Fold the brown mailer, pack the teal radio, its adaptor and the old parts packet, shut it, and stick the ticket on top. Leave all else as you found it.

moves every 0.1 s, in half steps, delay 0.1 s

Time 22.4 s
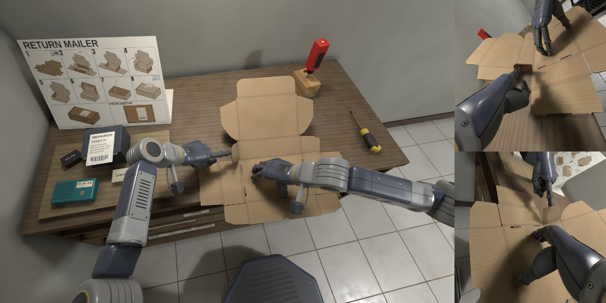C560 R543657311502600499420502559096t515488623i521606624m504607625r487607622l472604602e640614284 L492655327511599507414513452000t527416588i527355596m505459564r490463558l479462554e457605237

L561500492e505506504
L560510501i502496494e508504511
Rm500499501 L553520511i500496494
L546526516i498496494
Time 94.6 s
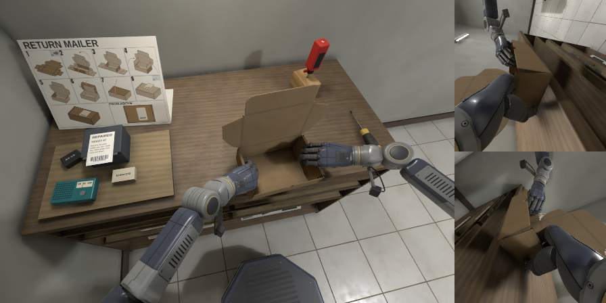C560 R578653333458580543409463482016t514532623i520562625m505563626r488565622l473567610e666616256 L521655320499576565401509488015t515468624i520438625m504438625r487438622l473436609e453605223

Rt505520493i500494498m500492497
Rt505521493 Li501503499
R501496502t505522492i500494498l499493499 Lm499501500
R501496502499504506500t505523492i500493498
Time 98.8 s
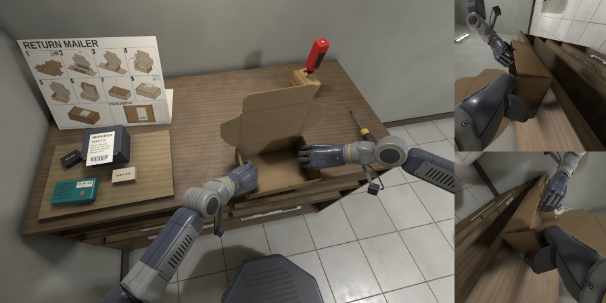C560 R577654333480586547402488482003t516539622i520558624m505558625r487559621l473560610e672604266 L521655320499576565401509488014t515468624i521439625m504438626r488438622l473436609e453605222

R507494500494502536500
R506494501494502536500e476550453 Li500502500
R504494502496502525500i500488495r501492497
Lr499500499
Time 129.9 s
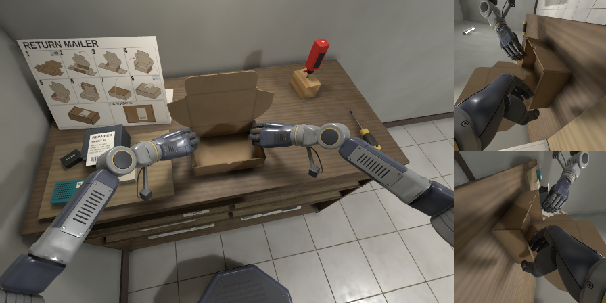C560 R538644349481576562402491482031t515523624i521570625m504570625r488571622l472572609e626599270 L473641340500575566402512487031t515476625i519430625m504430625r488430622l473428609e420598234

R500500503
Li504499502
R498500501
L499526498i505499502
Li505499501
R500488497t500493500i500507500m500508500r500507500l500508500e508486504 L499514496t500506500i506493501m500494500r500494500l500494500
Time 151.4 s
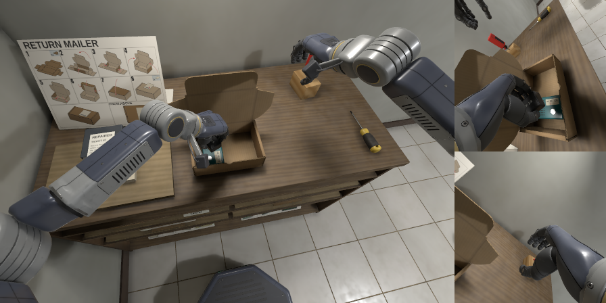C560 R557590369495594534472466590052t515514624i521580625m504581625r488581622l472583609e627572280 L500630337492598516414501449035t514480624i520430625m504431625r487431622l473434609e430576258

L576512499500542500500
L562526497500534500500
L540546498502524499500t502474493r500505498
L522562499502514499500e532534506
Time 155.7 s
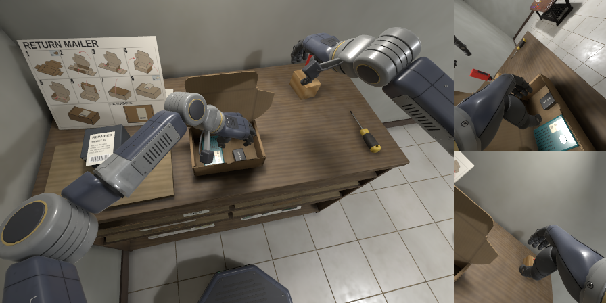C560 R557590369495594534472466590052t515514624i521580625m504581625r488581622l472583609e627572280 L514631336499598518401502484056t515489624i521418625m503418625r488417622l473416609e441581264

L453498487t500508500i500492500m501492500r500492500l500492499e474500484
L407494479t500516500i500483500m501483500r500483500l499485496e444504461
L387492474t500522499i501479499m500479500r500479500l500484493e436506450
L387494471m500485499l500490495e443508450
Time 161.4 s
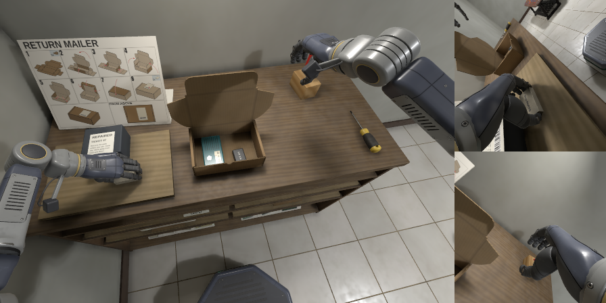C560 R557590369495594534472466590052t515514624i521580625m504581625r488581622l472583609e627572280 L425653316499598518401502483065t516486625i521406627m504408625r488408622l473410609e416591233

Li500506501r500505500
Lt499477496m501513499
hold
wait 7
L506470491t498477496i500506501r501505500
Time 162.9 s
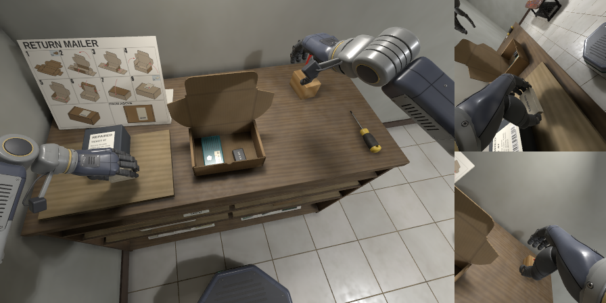C560 R557590368495594534472466590052t515514624i521580625m504581625r488581622l472583609e627572280 L428637313499598518401502483065t516487625i521406627m504408625r488409622l472408608e411586227

L550434501
L570462518
L588484535
L596498544e523496555
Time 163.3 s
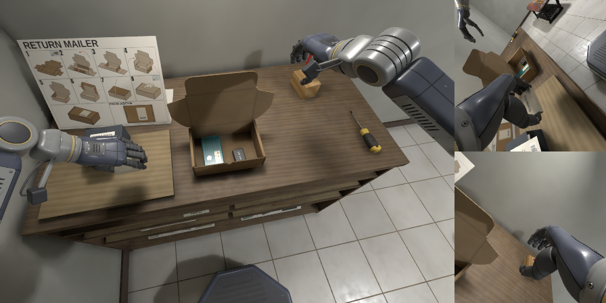C560 R557590368495594534472466590052t515514624i521580625m504581625r488581622l472583609e627572280 L440628315499598518401502483065t516487625i521406627m504408625r488409622l472408608e410583228

L599500544t497477496e527494557
L598502542e532496561
L598502542e538498562
L597502545e544498564
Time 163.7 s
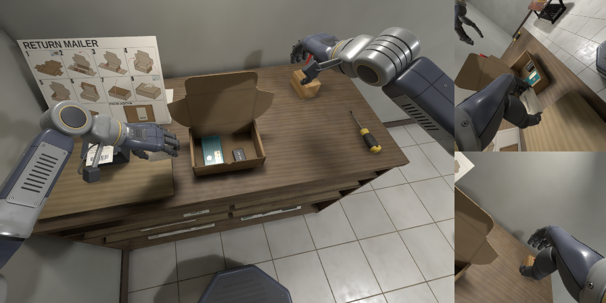C560 R557590369495594534472466590052t515514624i521580625m504581625r488581622l472583609e627572280 L464628327499598517401502483065t515487624i521406627m504408625r488409621l472408608e418582243

L597502545502502499500e550496565
L597502545e554492564
L598502542
L598500542
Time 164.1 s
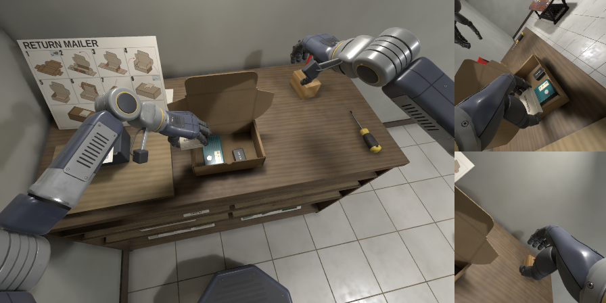C560 R557590369495594534472466590052t515514624i521580625m504581625r488581622l472583609e627572280 L486629337499598517401502484065t514487624i521406627m504408625r488409621l472408608e429581256

L596500544
L597502545e584488557
L596504544e591488553
L584512537t500477496i500505501e588494542
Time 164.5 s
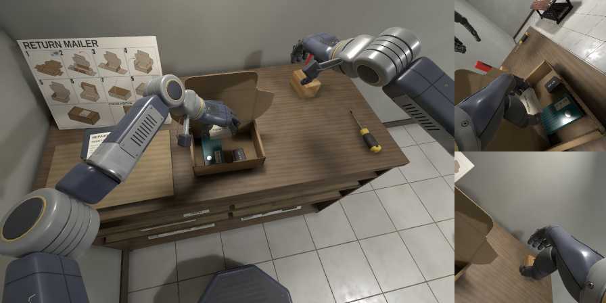C560 R557590369495594534472466590052t515514624i521580625m504581625r488581622l472583609e627572280 L504630346499598517401502484065t514487624i521406627m504408625r488409621l472408608e442579266

L566526529
L540548518
L519568506
L504580499
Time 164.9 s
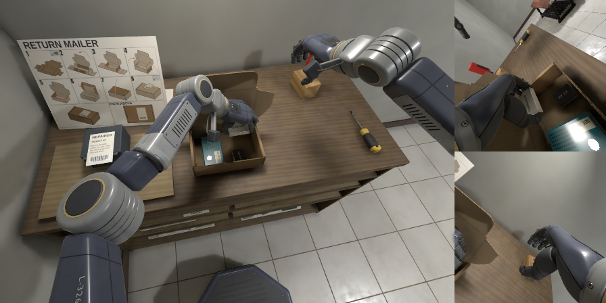C560 R557590369495594534472466590052t515514624i521580625m504581625r488581622l472583609e627572280 L517638352499598517401502484065t515487624i521406627m504408625r488409621l472408608e459580272

L499582498
L498564497
L499542496
L499522496
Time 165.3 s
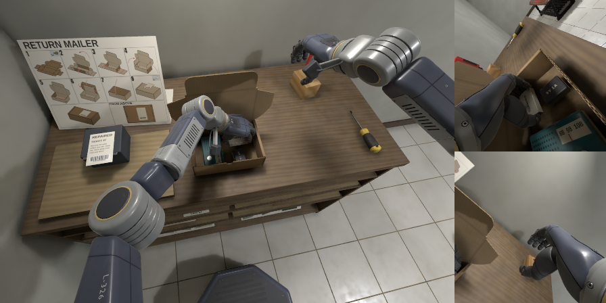C560 R557590369495594534472466590052t515514624i521580625m504581625r488581622l472583609e627572280 L517654352499598518401502484065t515487624i521406627m504408625r488409621l472408608e466588271

L499512496
hold
L499500496
hold
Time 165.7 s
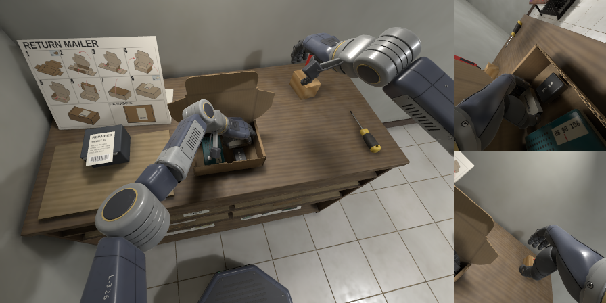C560 R557590369495594534472466590052t515514624i521580625m504581625r488581622l472583609e627572280 L517656352499598518401502484065t515487624i521406627m504408625r488409621l472408608e468589271

hold
R452494503t500506500i500495500m500495500r500495500l500494500 Lt500488499i500502501m501507500r500503500
R408490506 Lt501500500i500501500m500501500r500501500
R392496502t500506500i500495500m500495500r500495500l500494500e425488547 L498494497t500501500i500499500m500499500r500498500l500498500
R399506494t500504500i500496500m500496500r500495500l500494500e433490537 L498486497t500502500i500498500m500497500r500497500l500497499
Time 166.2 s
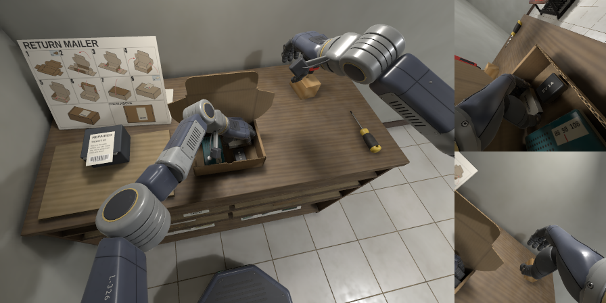C560 R548589370495594534472466590044t515518624i521577625m504577625r488577622l473578609e620571285 L518656352499598518401502484067t515488625i521405627m504408625r488409621l472408608e468589271

R409514487t500504500i500496500m500496500r500495500l500494500e435500530 L499466496t500502500i500496499m500495500r500495500l500496499
R413518482t500504500i500496500m500496500r500495500l500495500e437504526 L499446491t500510500i500495499m500492500r500493500l500493497e472476506
R414520481t500504500i500496500m500496500r500495500l500495500e437504522 L491432474t500514500i500492498r500496500l500495498e442472498
R419518485t500504500i500496500m500496500r500495500l500495500e439504518 L480426455t500511500i500493498m500499500r500499500
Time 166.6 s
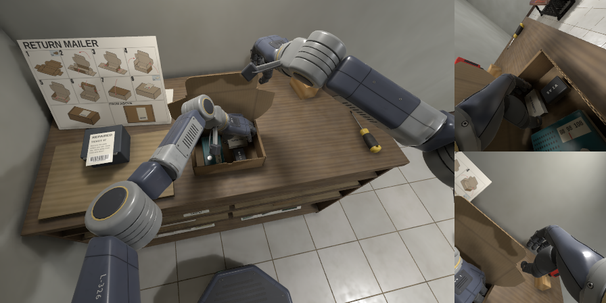C560 R527592368495594534472466590034t515523624i521572625m504572625r488571622l473571609e606570291 L517650352499598518401502484076t515494625i521403627m504403625r488403622l472404607e463587271

R447512489t500504500i500496500m500496500r500495500l500495500 L468424456499500498500t500504500i500495499m500503500
R481502494t500504500i500496500m500496500r500495500l500495500 L460428470496500498500i500499500
R500498497t500505500i500496500m500496500r500495500l500495500 L443452470494498495500i500502501l500501500
Rt500505500i500496500m500496500r500495500l500495500 L424484461493496490500i500504501
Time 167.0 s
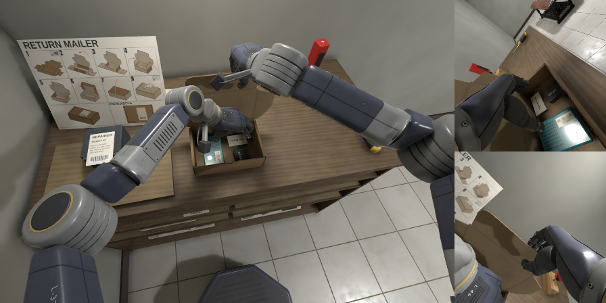C560 R515595366495594534472466590024t515527625i521566625m504567625r488564622l472565609e598570294 L511634344500598517401503484090t515504625i521396625m504402625r488402622l472401605e447581268

Rt500505500i500496500m500496500r500495500l500495500 L411504456492496489500i500505501e435520451
Rt500505500i500496500m500496500r500495500l500495500 L406508452492496489500i500501499l501501501e439522448
Rt500505500i500496500m500496500r500495500l500495500 L406508452491496487500e447522447
Rt499505500i500496500m500496500r500494500l500495500 L407510451491496487500i501495498l500501500e453520450
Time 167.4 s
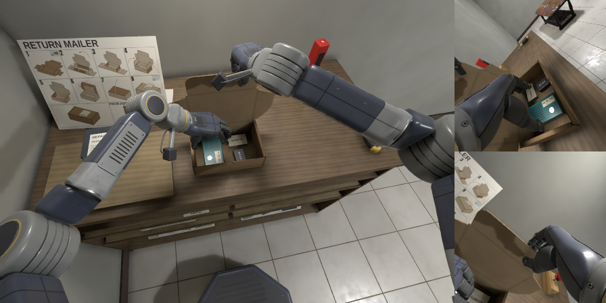C560 R516595366495594534472466590013t516534625i521561625m504561625r488558622l472558609e598570294 L493633336507599512402509481085t515504625i521405627m504403625r488402622l472402606e432585257

Rt499505500i500495500m500496500r500495500l500496500 L411510453490496490500l500499500
Rt500505500i500495500m500495500 L417512454491498491500
Rt500501500i500495500m500495500l501500500 L440526469494498492500l500500501
Rt500500499i500495500m500495500 L468542484i500496498l499500500
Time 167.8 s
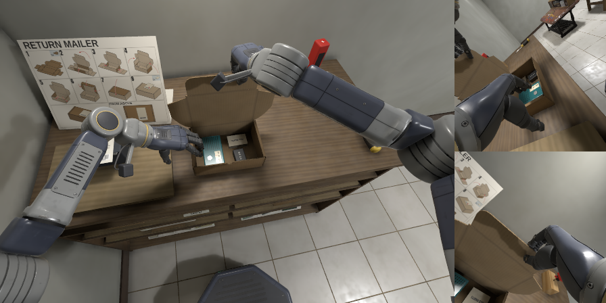C560 R516595366495594534472466590003t515538625i521556625m504556625r488552622l472554609e598570294 L473636325515599506404516477085t515504625i521404627m504403625r488402622l472402606e422590245

Rt500506498i500498499m500500499l500499500 L490540493497500500500i500496498
R503500498501500502500t501516495i500495497m500499498r500498499 L498526497i500496498l500498499
R505502484512500503500t502523492i499492496m500498498r500497499 L503512498i500496498
R506504468525500504500t502524490i499489495m500495498r500496498l501498499 Li500495497
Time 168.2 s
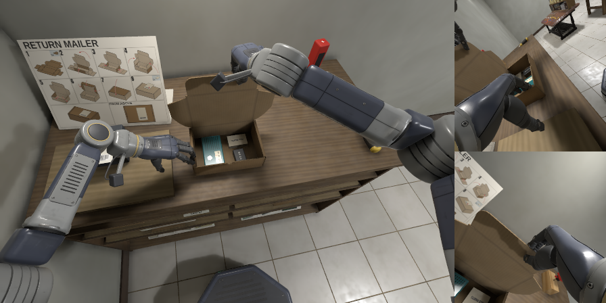C560 R516595366495594534472466590000t515539625i521555625m504554624r488552622l472554610e598571294 L469643323518598505405519476086t515504625i521404627m504402625r488402622l472404607e423594242

R509506461531500505500t502522491i499488495l501497499 Li500494497
R509510461534500505500r501495498e528538484 Li500495496
R508516464534500505500e524540482 Li500501499e500492507
R507520465531502505500 Li500504501
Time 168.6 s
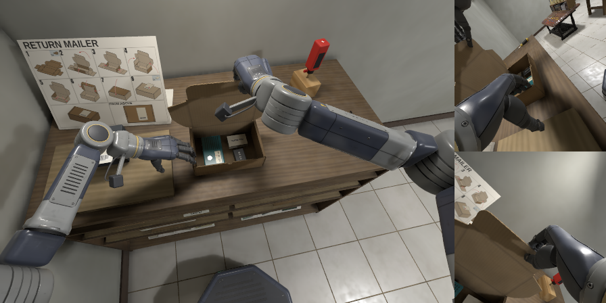C560 R517595359492584554473446580000t515541624i521555625m504553625r487552622l472554610e605578291 L469643323519598505405519476089t515504625i521399624m504402625r488402622l473403606e423595242

R507524472531502505500 Lm501502501
R505530479532500506500
R504534485529500506500
R505540489529502506500e501550477
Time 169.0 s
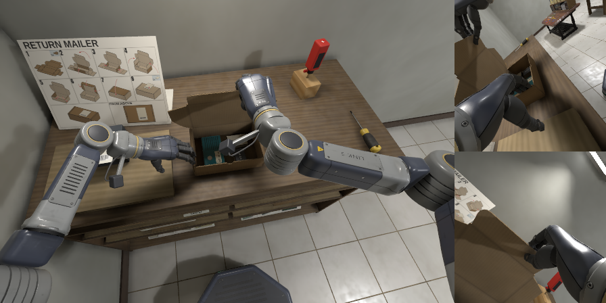C560 R518597353488567573475427564000t515541624i521555625m504554625r487552622l472554610e608588286 L469643323518598505405519476087t515504625i521403625m504402625r488402622l473403606e423594242

R504544495529502506500t502519492i500487495r501494497l502496499 Lm501503501
R503546498529502506500t502520491r501495498l501497499
R502546499529502506500
R500542500528500504500
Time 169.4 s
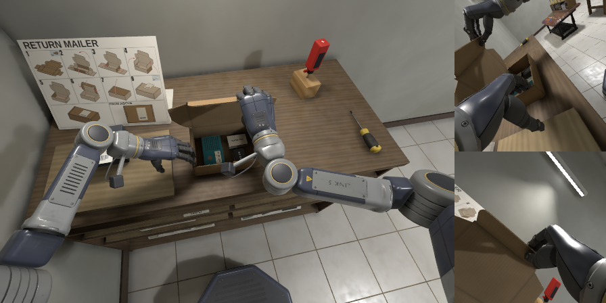C560 R518602351486548587479413545000t515543624i522556626m504555625r487552622l473551609e609598281 L469643323518598505405519476086t515504625i521403625m504402625r488402622l473403606e423594242

R498530501518500501500
hold
hold
R500510503497500500500 Lm501503502
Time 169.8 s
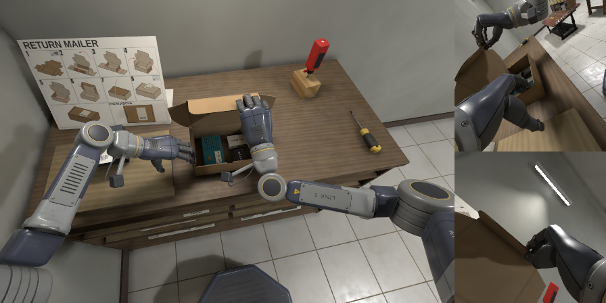C560 R518606351485533593482407531000t515542624i522556626m504554625r487551622l473551609e607603279 L469643323519598505405519476086t515504625i521403625m504402625r488402622l473403606e423594242

hold
hold
R491520491t502517493i498489496m501496498r500498499 Lt500498499i500505500m500504500r500503500l500503502
R485532483t501507498i499496499m500498500r500499500 Lt500490500i500513501m500511500r500512500l500511503
R485538486t500499500i500501500m500501500r500501500l500501500e486510501 Lt500489500i500513501m500511500r500512500
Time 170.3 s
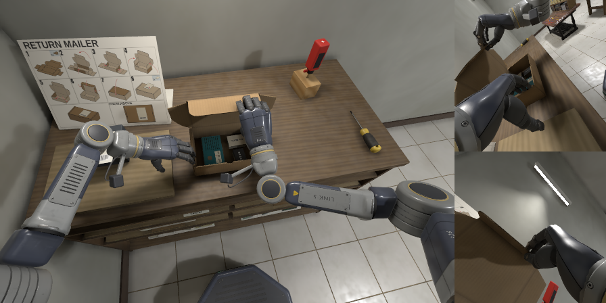C560 R518607349485533593482407531000t515542624i521556626m504555625r487552622l473551609e607603279 L469643323519598505405519476082t515502625i521406625m504404625r488404622l473405607e423594242

R490540497t500498500i501501500m500501500r500501500l500502500e488506501 Lt500489500i500512500m500512500r500512500l500510501
R494540505t500498499i501501499m500501498r500503500l500504500 Lt500490500i500510500m500512500r500512500
R495540506t500498499i501501499m500500498r500504500l500505500 Lt500490500i500511500m500512500r500505500l500505500
R494538509t500490499i500507499m501507499r499516500l499512500 Lt500492500i500511500m501512500r500505500l500505500
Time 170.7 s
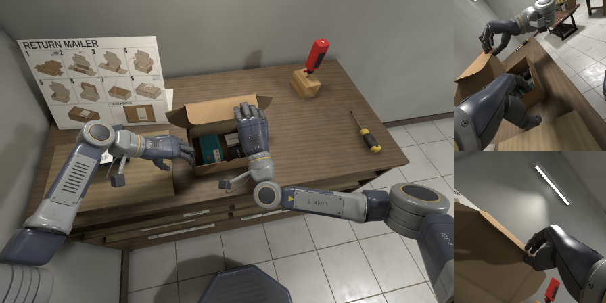C560 R517614349485533593482406530014t515535625i522565627m503564627r487556623l473555609e605606278 L470642323519598505405520477058t515486625i521415626m503411626r488422622l473419609e423594243

R494534509t500480499i499514498m501510498r501517499l499519501 Lt500498500m501512500
R496528508i499513497m501512497r501511499l499515501 Lt500498500
R499522506t500491500i498509497m501509497r501508499l500511500
R501516502t500499500l500506499
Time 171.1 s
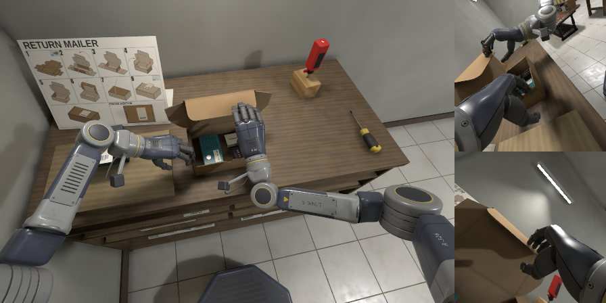C560 R516618350485534593482407531047t515518624i521580624m503579624r487572622l472573610e604607278 L470642323519598505405520477050t515482625i521425626m504410626r488424622l473422609e423594242

R504508499i499500500m501500500
R518494494i500498501m501497500
R532478489i500496501m501495500 L493506498m500504500r500499500l500499500
R540468483i500495501m500495500e543484491 L494472502495494504500t500494499i500503499m500502499
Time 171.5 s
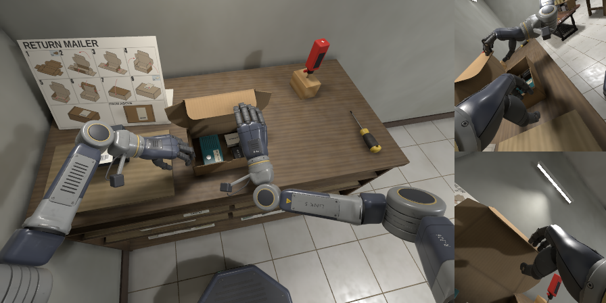C560 R518618348485534593482407531049t515518624i520583624m505582624r487576622l472578609e605607277 L470642323519598505405520477049t515482625i521425626m504410626r488424622l473423609e423594242

R545464484497500500500i500494501m500495501e547478490 L494436509494488499500t501486497i500507499m500502499
R565458504490498503500i500494501m499496501e565466484 L491430521492474489500t502480495i500510498m500504499r500501500l500501500
R583454526480494507500i500495500m499498501e582450480 L485450533486458481500t500506501i500497501m500503500l500501500
R590454538476492508500e586438475 L482462543483450477500m500510500
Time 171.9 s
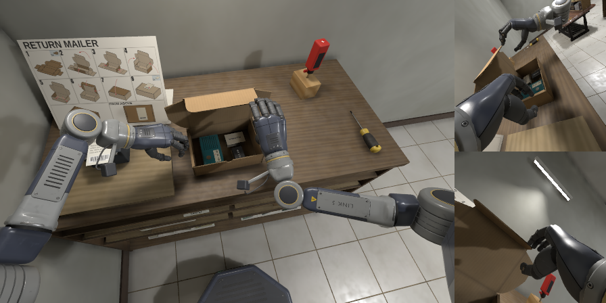C560 R530610348483539590482409536043t515518624i520577625m504576625r487576622l472578609e617602274 L467632327524597503411523462027t516466621i521433624m504416625r488424622l473422609e421590242

R586458539474490509500m500499500e577430473 L481466546483448477500
R572468537469488512500e562428477 L480468547484446475500
R556480533463486514500e548424485 L477468544484446475500
R537496530456484515500 L479468543484448475500
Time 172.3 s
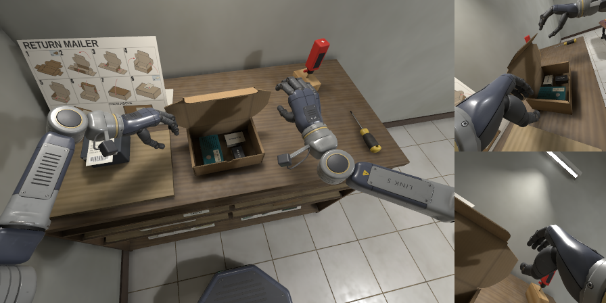C560 R548602357470559575486419557042t515518624i520575625m504575625r487576622l472578609e636583267 L463623339542591503442530424041t515481625i521425626m504425625r488424622l473423609e420589242

R522508531450482517500 L481468541484448475500
R514514532447482519500 L481468541483448477500
R511520532447482519500 L481468541483448477500e491476501
R511522532447482519500 L481468541484448475500e491470504
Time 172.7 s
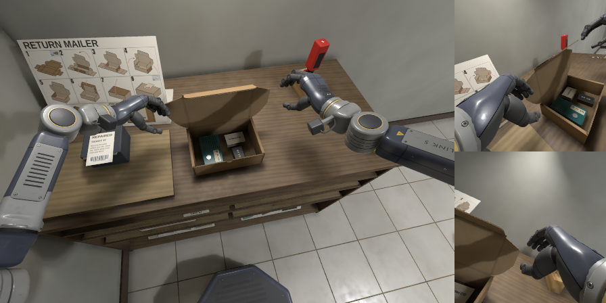C560 R550606362455575548486441579042t515518624i520575625m504575625r487576622l472578609e638568269 L460617347554584510477526406041t515481625i521425626m504425625r488424622l473423609e419588241

R511520532447482519500 L483470537485450476500
R509518533448482521500 L489480523491468484500
R508516531451482518500e422458549
R505510516468488511500e450492534
